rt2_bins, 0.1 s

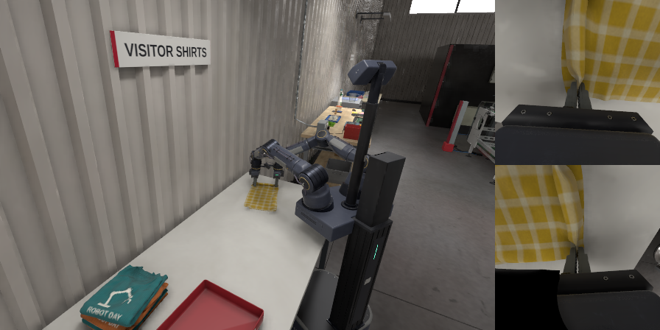R 567 26 25, 0 0 -100, 76 -65 0, 3. L 656 150 14, -3 2 -100, -76 65 4, 3. Base. Camera -775 1093 889, 79 -48 -39, -51 -86 4

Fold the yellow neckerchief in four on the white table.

0 128 128 128 128 128 128 242 129 127 128 128 128 128 219 128 128 128
